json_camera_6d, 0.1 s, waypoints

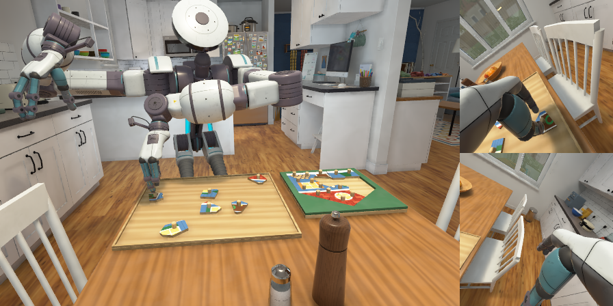R -526 -130 778, 4 95 31, -29 31 -91, 119, tips 21 -14 152, 30 130 154, 6 130 155. L -243 99 852, 4 95 31, -6 -30 95, 11, tips 21 -36 153, 23 -80 155, 8 -54 93. Base. Camera 407, -4 -95 -31
{"right": {"position": [-0.526, -0.130, 0.778], "rotation": [0.955, 0.051, -0.291, -0.292, 0.305, -0.906], "gripper": 0.119, "thumb": [0.021, -0.014, 0.152], "index": [0.030, 0.130, 0.154], "middle": [0.006, 0.130, 0.155]}, "left": {"position": [-0.243, 0.099, 0.852], "rotation": [-0.997, 0.062, -0.048, -0.065, -0.304, 0.950], "gripper": 0.011, "thumb": [0.021, -0.036, 0.153], "index": [0.023, -0.080, 0.155], "middle": [0.008, -0.054, 0.093]}, "base": [0.000, 0.000, 0.000]}

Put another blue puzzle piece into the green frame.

{"right": {"position": [-0.526, -0.131, 0.778], "rotation": [0.955, 0.051, -0.291, -0.292, 0.305, -0.906], "gripper": 0.119, "thumb": [0.021, -0.014, 0.152], "index": [0.030, 0.130, 0.154], "middle": [0.006, 0.130, 0.155]}, "left": {"position": [-0.243, 0.104, 0.854], "rotation": [-0.997, 0.062, -0.048, -0.064, -0.304, 0.950], "gripper": 0.010, "thumb": [0.021, -0.037, 0.153], "index": [0.023, -0.079, 0.155], "middle": [0.008, -0.055, 0.092]}, "base": [0.000, 0.000, 0.000]}
